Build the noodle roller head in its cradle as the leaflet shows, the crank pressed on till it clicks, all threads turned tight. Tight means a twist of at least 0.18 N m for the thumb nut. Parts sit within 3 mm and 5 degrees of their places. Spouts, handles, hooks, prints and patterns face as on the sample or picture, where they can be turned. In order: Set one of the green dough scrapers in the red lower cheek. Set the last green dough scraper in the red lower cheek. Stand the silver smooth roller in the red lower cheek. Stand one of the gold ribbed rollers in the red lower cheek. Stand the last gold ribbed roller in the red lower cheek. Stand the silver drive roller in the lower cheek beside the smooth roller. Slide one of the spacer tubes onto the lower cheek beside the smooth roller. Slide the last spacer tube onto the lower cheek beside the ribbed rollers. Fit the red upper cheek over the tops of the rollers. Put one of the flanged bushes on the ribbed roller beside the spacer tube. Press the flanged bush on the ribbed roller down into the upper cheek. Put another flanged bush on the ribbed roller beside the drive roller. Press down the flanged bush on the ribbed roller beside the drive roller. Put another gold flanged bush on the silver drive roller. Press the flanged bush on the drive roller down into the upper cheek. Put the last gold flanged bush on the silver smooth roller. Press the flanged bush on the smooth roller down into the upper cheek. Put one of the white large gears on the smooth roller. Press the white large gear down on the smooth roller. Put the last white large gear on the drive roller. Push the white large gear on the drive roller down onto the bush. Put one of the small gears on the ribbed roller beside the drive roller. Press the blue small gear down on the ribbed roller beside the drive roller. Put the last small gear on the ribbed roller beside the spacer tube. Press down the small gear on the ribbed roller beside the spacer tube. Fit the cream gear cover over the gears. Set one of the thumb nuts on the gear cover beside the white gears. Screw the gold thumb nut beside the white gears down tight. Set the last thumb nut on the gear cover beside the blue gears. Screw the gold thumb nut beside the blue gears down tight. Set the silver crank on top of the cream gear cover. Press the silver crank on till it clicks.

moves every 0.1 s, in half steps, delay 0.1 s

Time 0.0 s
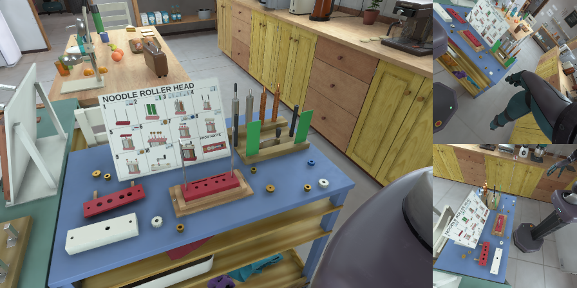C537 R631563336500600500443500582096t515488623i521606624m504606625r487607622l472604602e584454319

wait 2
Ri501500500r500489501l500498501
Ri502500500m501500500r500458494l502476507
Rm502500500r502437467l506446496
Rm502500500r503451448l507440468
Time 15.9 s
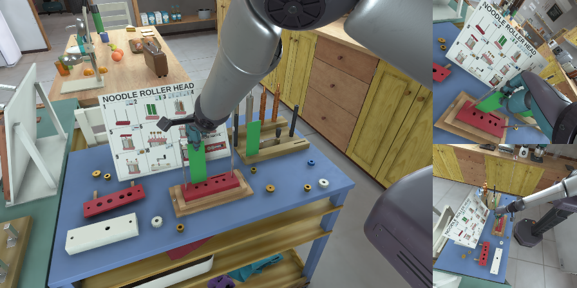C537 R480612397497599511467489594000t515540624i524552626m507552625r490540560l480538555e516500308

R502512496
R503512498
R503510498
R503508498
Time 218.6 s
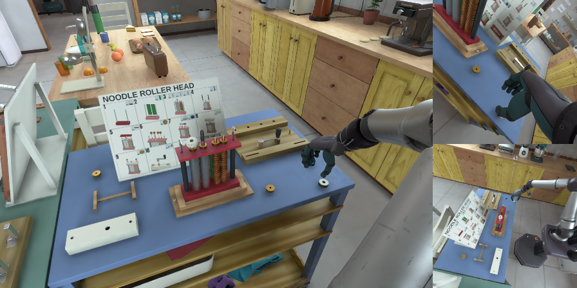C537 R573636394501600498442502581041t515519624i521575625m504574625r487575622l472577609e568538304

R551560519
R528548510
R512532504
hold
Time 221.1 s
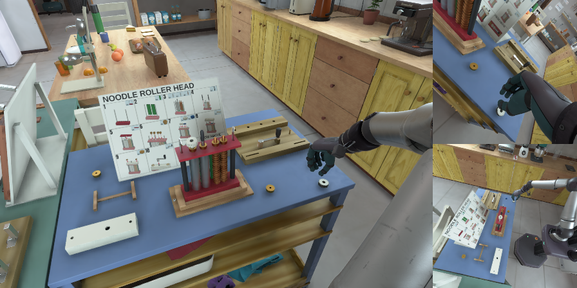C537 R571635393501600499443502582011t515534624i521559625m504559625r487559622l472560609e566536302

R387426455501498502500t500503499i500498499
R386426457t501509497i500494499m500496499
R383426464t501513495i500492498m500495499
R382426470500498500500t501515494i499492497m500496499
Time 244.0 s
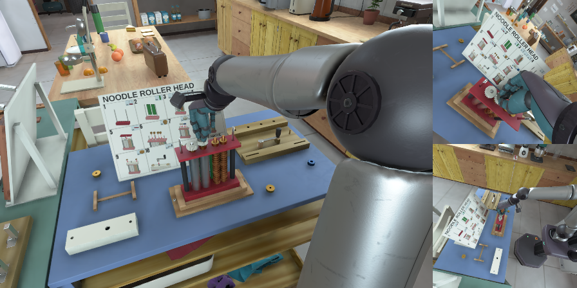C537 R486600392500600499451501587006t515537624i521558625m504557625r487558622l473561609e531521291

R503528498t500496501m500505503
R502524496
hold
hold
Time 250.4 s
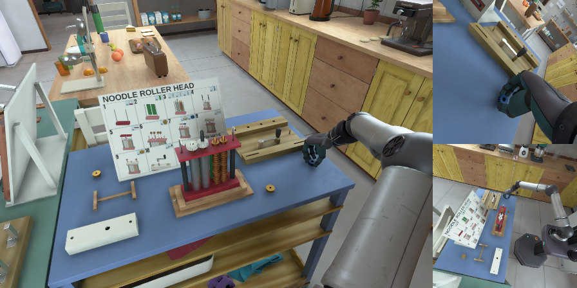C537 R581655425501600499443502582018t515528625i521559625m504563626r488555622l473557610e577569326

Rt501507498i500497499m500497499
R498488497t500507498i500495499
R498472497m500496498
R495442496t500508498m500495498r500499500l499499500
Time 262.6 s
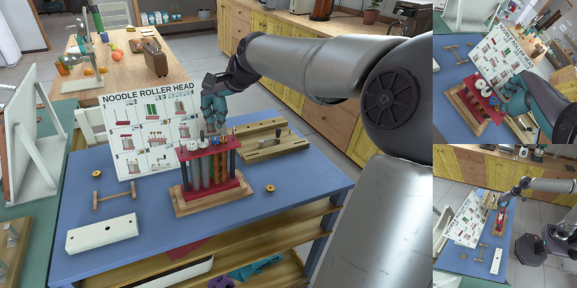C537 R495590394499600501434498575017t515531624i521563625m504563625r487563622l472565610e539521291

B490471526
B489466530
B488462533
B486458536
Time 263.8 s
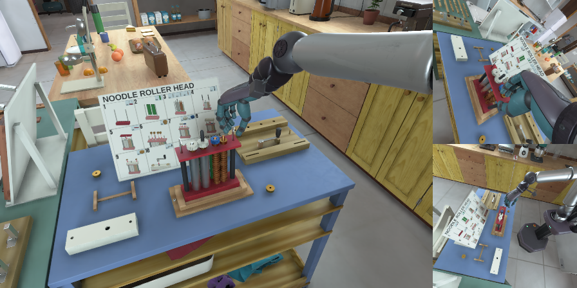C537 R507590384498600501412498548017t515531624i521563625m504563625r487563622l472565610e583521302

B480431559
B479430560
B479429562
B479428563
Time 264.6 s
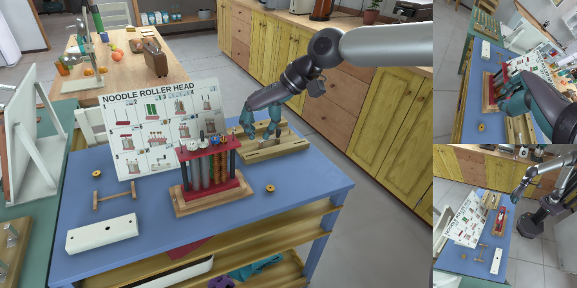C537 R523590379498600500401498513017t515531624i521563625m504563625r487563622l472565610e624521329

B479429563
R500500500 B479429562
B479430560
B480432558
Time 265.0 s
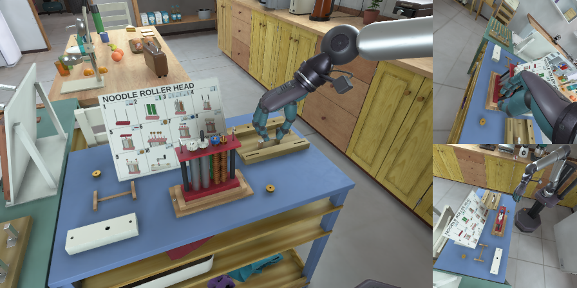C537 R532590378498600500400498495017t515531624i521563625m504563625r487563622l472565610e639521348

B481435557
B481437556
B481439553
B482442550
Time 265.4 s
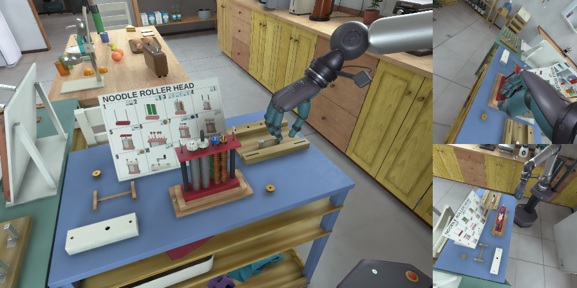C537 R539590379498600500403498478017t515531624i521563625m504563625r487563622l472565610e651521368

B483445548
B484448546
B485452542
B486456539
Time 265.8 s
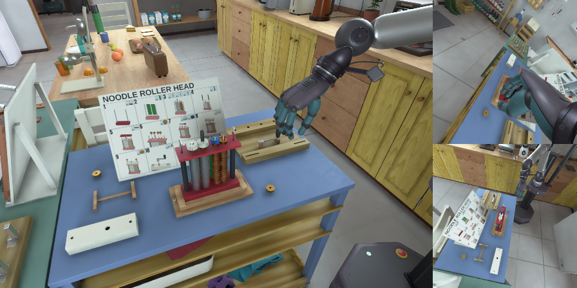C537 R546590381498600499407498464017t515531624i521563625m504563625r487563622l472565610e657521386

B487460535
B488463532
B489468528
B491472524
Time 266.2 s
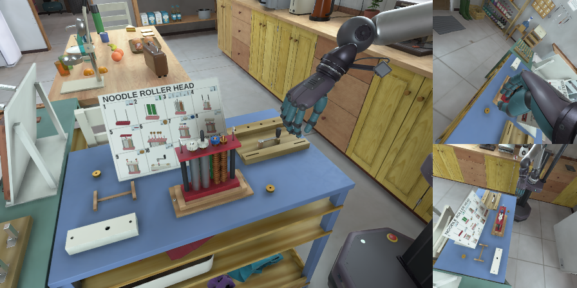C537 R550590383498600499411498454017t515531624i521563625m504563625r487563622l472565610e661521400

B492477520
B494482517
B495487513
B497491508
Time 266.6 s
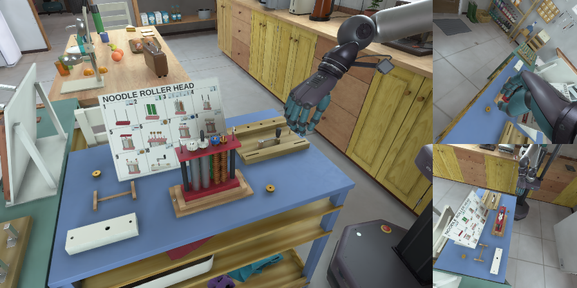C537 R553591384498600499414498448017t515531624i521563625m504563625r487563622l472565610e662521408

hold
hold
hold
hold
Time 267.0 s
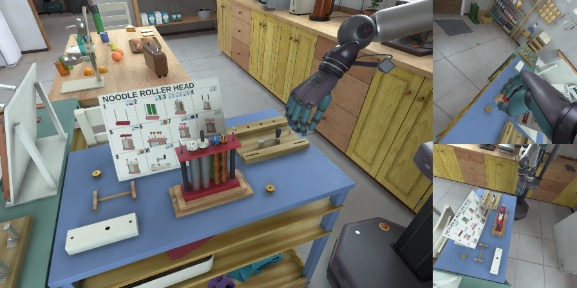C537 R553591384498600499415498447017t515531624i521563625m504563625r487563622l472565610e662521410

hold
R501500516t500497500i500502500m500503500r500503500l500503500
R499504534500502500500t500491500i500508500m500508500r500509500l500509500
R494516564500506500500m500508500
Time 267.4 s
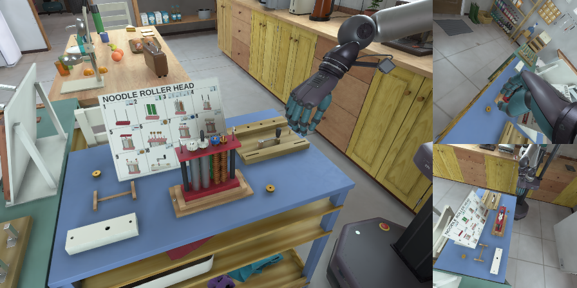C537 R553591384498600499415498447018t515530624i521564625m504564625r487564622l472566610e662521410

R490528588500508500500
R489542608499510498500
R488550617499510498500
R489554622499510498500
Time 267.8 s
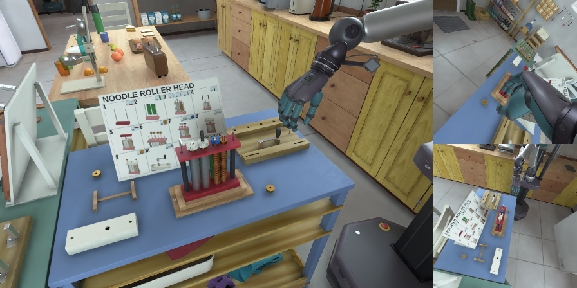C537 R552595397499600499413498450034t515522624i521571626m504572625r487572622l472574610e660523414

R489556622500510500500
R489556622502510499500
R489558622502512499500
R487556623501512497500
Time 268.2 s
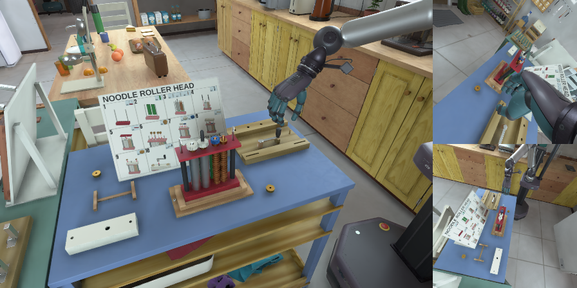C537 R549604417500600499411499455034t515522624i521571626m504572625r487572622l472574610e656526422

R487556623499510498500
R487556623499510498500
R489556622500510500500
R489556622500510500500
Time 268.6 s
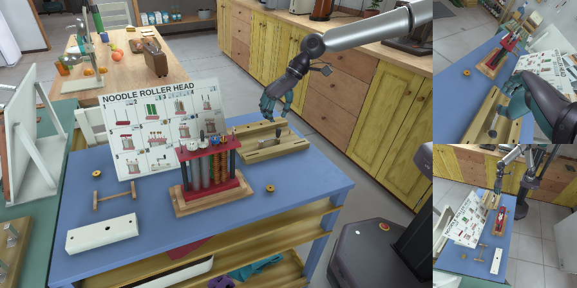C537 R546614437501600498408500461034t515522624i521571626m504572625r487572622l472574610e651533431

R489556622502512499500
R489556622502512499500
R489556622502512499500
R489556622500510500500
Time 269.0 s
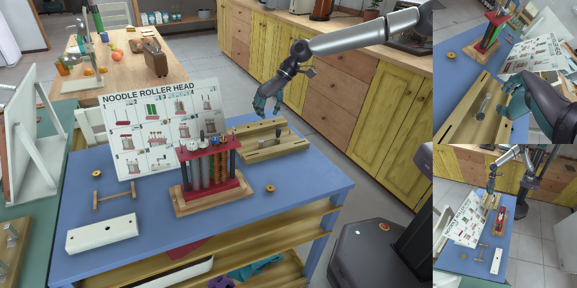C537 R544623458502600498406501467034t515522624i521571626m504572625r487572622l472574610e645542441

R488556620500510500500
R489558615500510500500
R489560608500510500500
R492558586500508500500
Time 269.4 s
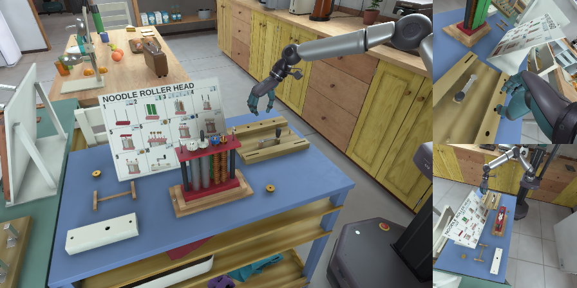C537 R541633478502600498404501473034t515522624i521571626m504572625r487572622l472574610e640554450

R493556567
R497546540502504499500
R500538522
hold
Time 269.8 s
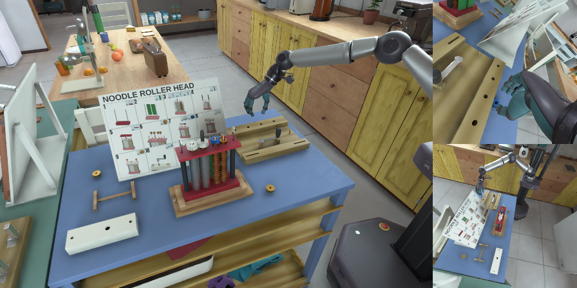C537 R539643491503600497403502476034t515522624i521571626m504572625r487572622l472574610e635566456

hold
R502502499
hold
hold
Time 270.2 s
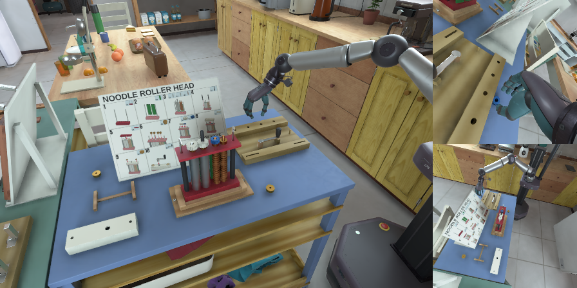C537 R539645492503600498403502477034t515522624i521571626m504572625r487572622l472574610e635568456

hold
hold
hold
R502496496
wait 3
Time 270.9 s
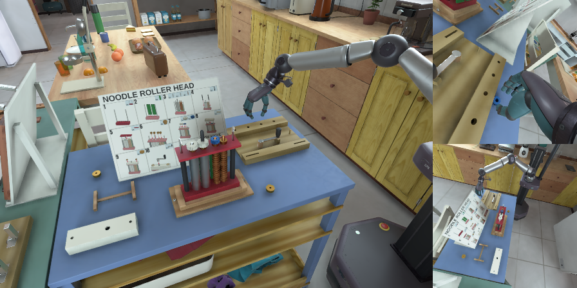C537 R539646492503600498403502477034t515522624i521571626m504572625r487572622l472574610e635568456

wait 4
R502510499t500505500i500494500m500495500r500495500l500496500
R502522499
R502538499t500505500i500494500m500495500r500495500l500496500
R502546499t500504500i500494500m500495500r500495500l500495500
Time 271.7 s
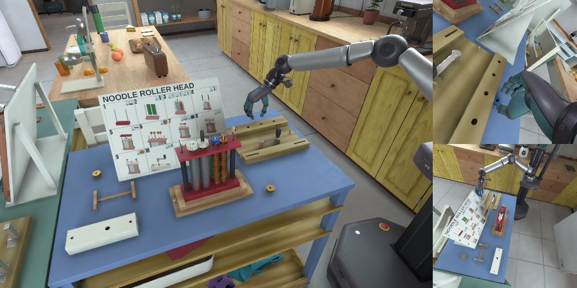C537 R539647492503600498403502477027t515526624i521567626m504568625r487568622l472571610e635569457

R502542499t500503500i500494500m500495500r500495500l500495500
R502532499t500504500i500494500m500495500r500495500l500494499
R502518499t500504500i500494500m500495500r500495500l500494499
Rt500499500i500499500m500495500r500495500l500494500
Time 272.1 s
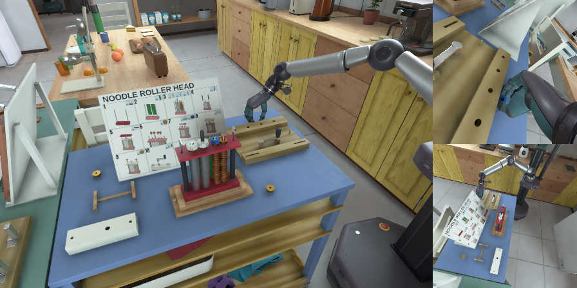C537 R539654492503600498403502477017t515529624i521560626m504562625r487562622l472565609e634572458

Rt500503499i500497498m500500499r500494500l500493500
Rt501509498i500495498m500499499r500495500
Rt501515496i500493498m500499499
Rm500498499
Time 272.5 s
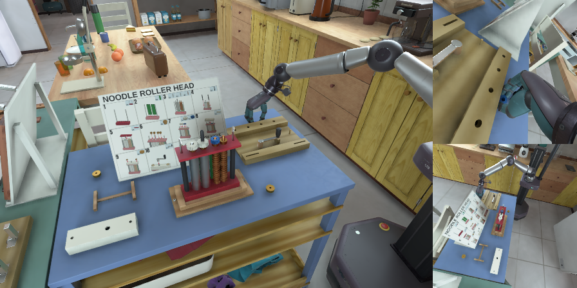C537 R539655492503600498403502477017t515528624i521559625m504561625r487555622l472557609e634573458

Ri499492497m500497499
hold
hold
R503484498t502512497
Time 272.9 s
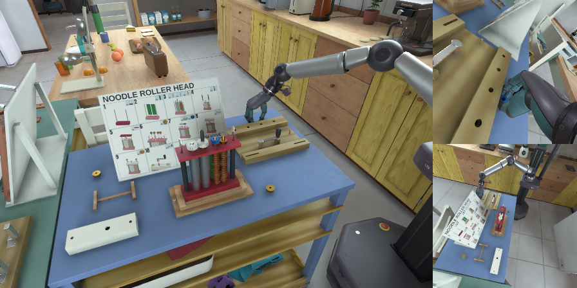C537 R539655492503600498403502477015t515530624i521559626m504561625r487554622l472556609e634573458

R503466498
R503438498
R503416498t501509497i500494498m500497499r500499500l500499500
R503392498
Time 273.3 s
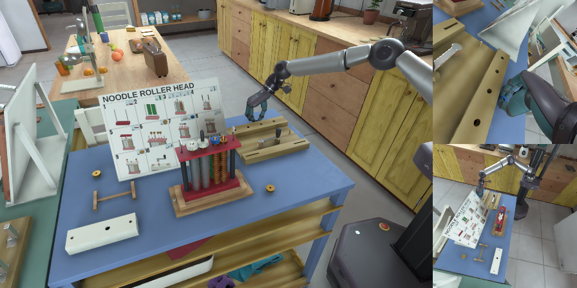C537 R539651492503600498403502477009t515534623i521556624m504560625r487554622l472556609e634570457

R505376492
R508368480
R516372463500498500500
R528388436
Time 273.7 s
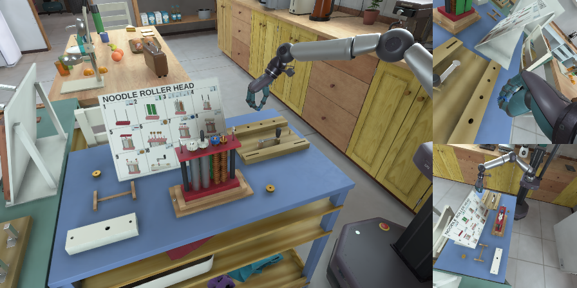C537 R540632491503600498403502477008t515534623i521555624m504560625r487553622l473555609e636562454

R537408411498496501500
R545434389
R550454379500496500500
R551468373500496500500
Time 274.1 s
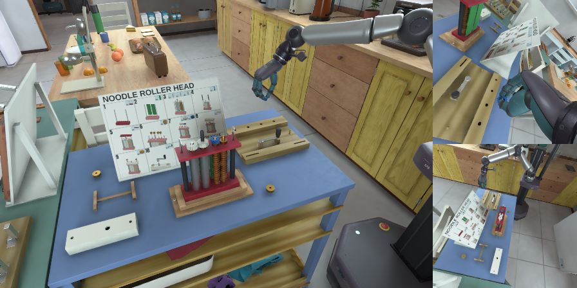C537 R545616478502600498403501475008t515534623i521555624m504560625r487553622l473555609e644546446

R552474371500496500500
R552476371500494500500
R553476372
R553474372500494500500
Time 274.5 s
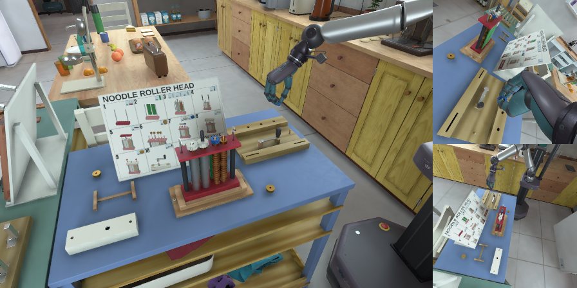C537 R553611457502600498404501473008t515534623i521555624m504560625r487553622l473555609e655533435

R553474372
R552474371499496498500
R552474371499496498500
R551476373499496498500
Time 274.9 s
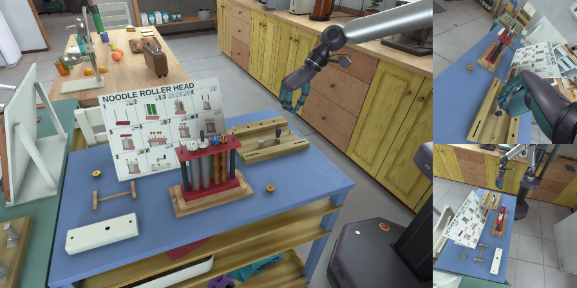C537 R562607436502600498404501471008t515534623i521555624m504560625r487553622l473555609e664524422

R553476372500494500500
R553476372
R551474373500496500500
R550476376499496498500
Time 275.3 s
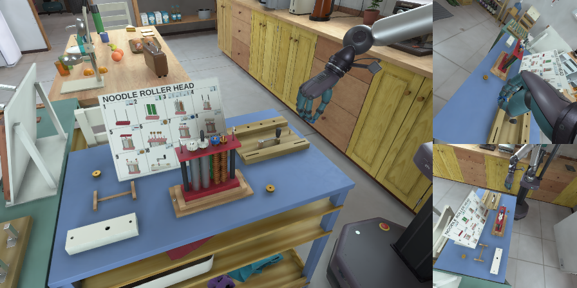C537 R570603415502600499405502468008t515534623i521555624m504560625r487553622l473555609e674519409

R548478383499496498500
R542484396500496500500
R537488414500496500500
R526496438
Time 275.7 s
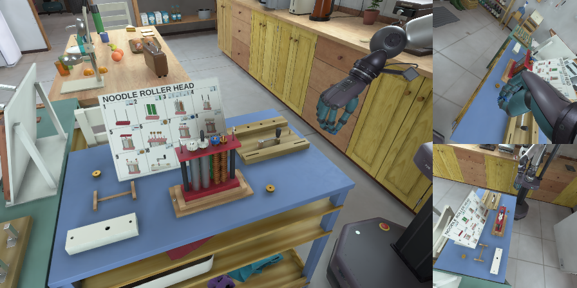C537 R578599395503600499406502466008t515534623i521555624m504560625r487553622l473555609e684517398

R519502459
R510504479
hold
hold
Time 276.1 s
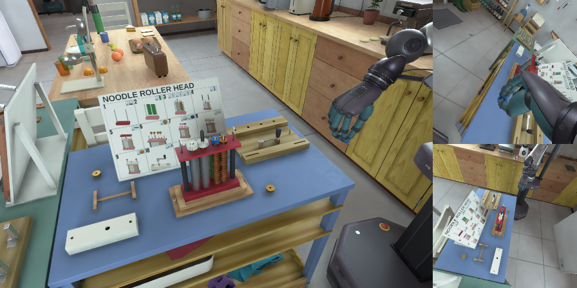C537 R582599386503600499406502465008t515534623i521555624m504560625r487553622l473555609e688517394

hold
R501500502
hold
R499502503
R501502504
hold
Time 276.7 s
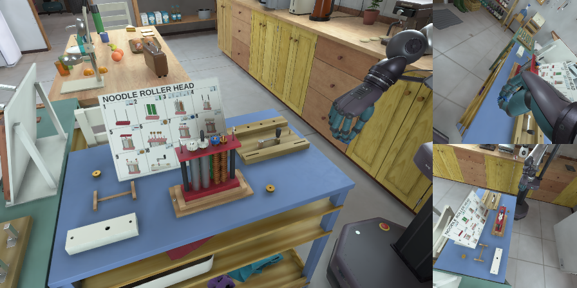C537 R582600386503600499406502465008t515534623i521555624m504560625r487553622l473555609e688517395

hold
hold
R494512509501502497500
R487526516502504496500
R473552527502506492500
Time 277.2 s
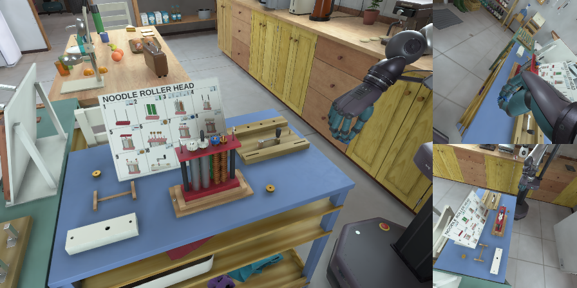C537 R582600387503600499406502465008t515534623i521555624m504560625r487553622l473555609e687517395

R462572537505510490500
R453590545506512487500e404516577
R447600551506514484500
R444604553506514484500
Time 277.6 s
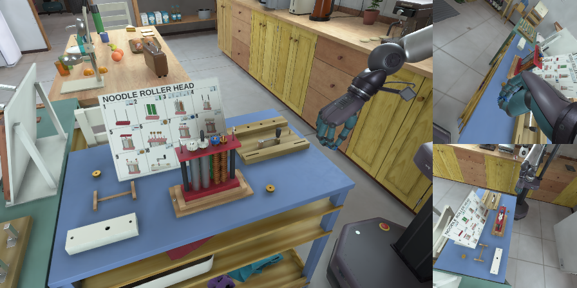C537 R576611392509600501405509470008t515534623i521555624m504560625r487553622l473555609e676518404

R444606553506514484500
R449606550506514484500
R454604547506514484500
R465598537505510490500
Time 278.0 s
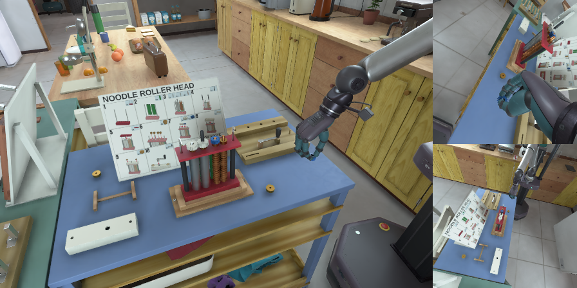C537 R567628401519598503404519478008t515534623i521555624m504560625r487553622l473555609e657524414

R474592526505508492500
R487582516
R494572509
R499558503
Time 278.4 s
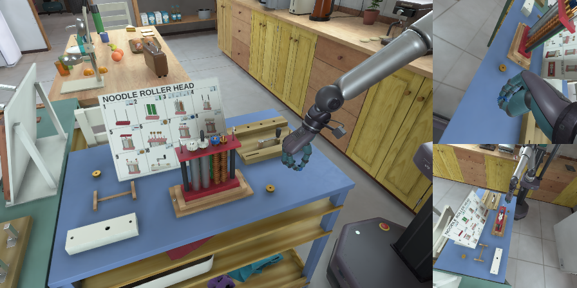C537 R562644406525597504405525484008t515534623i521555624m504560625r487553622l473555609e643531416

R501542502500500500500
R502524499
hold
hold
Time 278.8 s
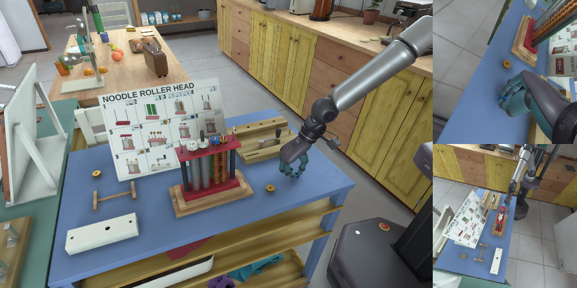C537 R562653406526597504405526484008t515534623i521555624m504560625r487553622l473555609e638534417

hold
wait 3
R503496501
hold
hold
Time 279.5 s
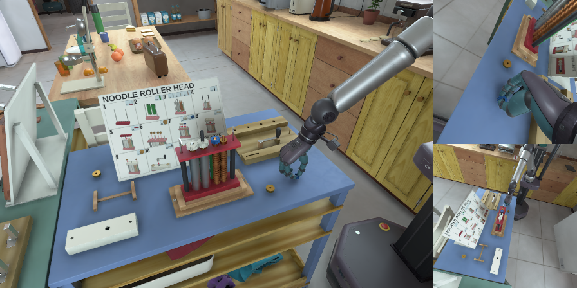C537 R562653406525597504405526484008t515534623i521555624m504560625r487553622l473555609e638535417

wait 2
R500502500
R500506500
R500508500
R503508501
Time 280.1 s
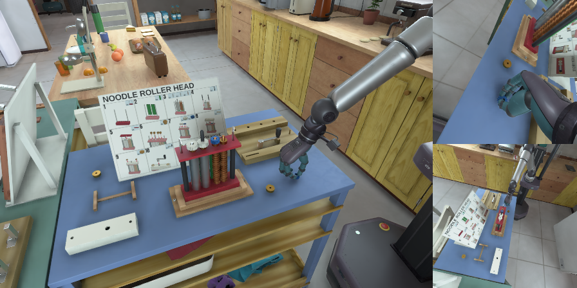C537 R562653406525597504405526484008t515534623i521555624m504560625r487553622l473555609e638535417

R503506501
hold
hold
hold
